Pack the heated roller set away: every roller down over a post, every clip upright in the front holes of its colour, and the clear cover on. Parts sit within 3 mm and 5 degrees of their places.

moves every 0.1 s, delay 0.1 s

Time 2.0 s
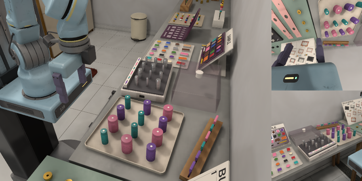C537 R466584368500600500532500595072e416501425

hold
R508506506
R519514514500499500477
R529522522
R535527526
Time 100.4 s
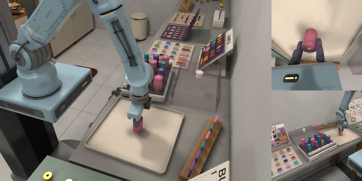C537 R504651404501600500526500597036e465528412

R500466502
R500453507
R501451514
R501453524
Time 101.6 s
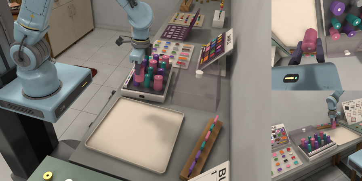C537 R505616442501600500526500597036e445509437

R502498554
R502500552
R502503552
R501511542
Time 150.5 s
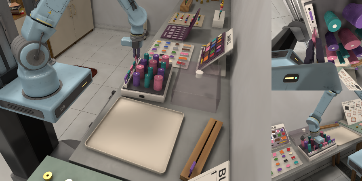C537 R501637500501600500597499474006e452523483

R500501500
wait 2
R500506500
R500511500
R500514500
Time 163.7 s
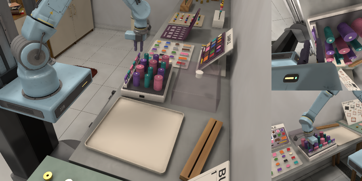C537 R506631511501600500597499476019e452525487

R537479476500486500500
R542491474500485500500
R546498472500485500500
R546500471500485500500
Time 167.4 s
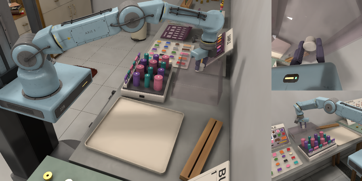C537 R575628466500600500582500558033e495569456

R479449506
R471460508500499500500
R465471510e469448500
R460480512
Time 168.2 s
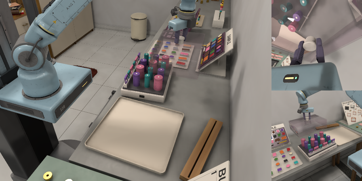C537 R548602474501600500581499559033e470530458

R447503515500498500500
R453508513
R464517510
R477518506
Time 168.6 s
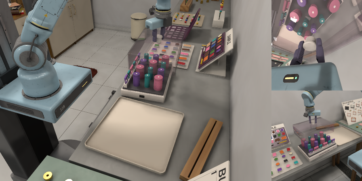C537 R526604481501600500579499561033e455517459

R490510503
hold
hold
hold
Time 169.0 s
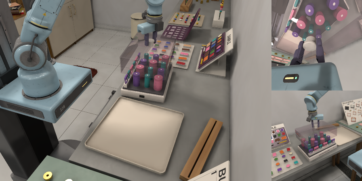C537 R520609483501600500579499561033e453516460

R500510500
R500522500
R500530500
R500531500
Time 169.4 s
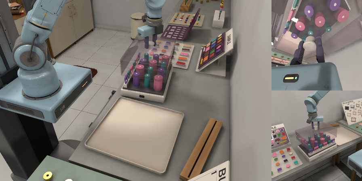C537 R520614483501600500579499561033e455517461

R500528500
R500524500
R499518500
R499511500
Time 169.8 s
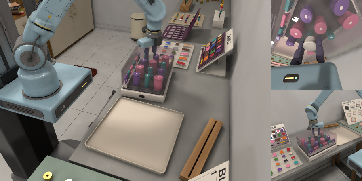C537 R520627483501600500579499561033e461522463

hold
R501501500
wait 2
R500504500
R500507500
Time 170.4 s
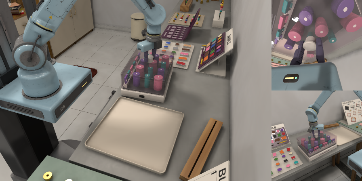C537 R520629483500600500579500561033e462523463

R500510500
R500512500
hold
R500508500
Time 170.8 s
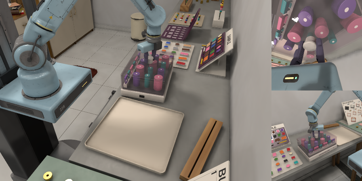C537 R520631483501600500579500561033e463524464

R500504500
R500499500
R500498500
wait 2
R500499500500500500517
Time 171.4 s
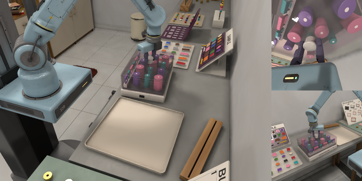C537 R520631483500600500579500561033e463524464

hold
R500499500
hold
hold
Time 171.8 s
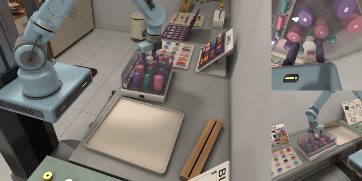C537 R520630483500600500579500561050e463524464

hold
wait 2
R501490501
R501479501500500500522
R501465501
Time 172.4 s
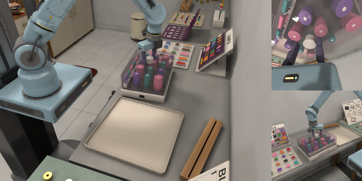C537 R520627483501600500579500561050e462523464

R501455501
R501454501
R500461501
R500479500
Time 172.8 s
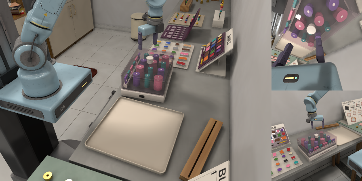C537 R520609483501600500579500561072e454517461

R500493500
hold
hold
hold
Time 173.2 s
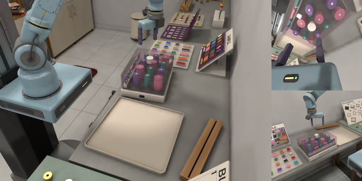C537 R520605483500600500579500561072e452515461

hold
hold
hold
hold
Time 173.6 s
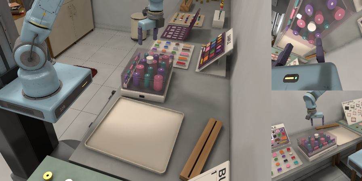C537 R520605483500600500579500561072e452515461

hold
hold
hold
hold
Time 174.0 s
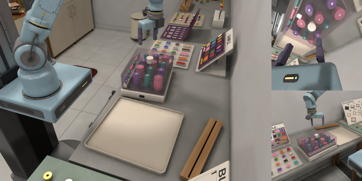C537 R520605483500600500579500561072e452515461

done
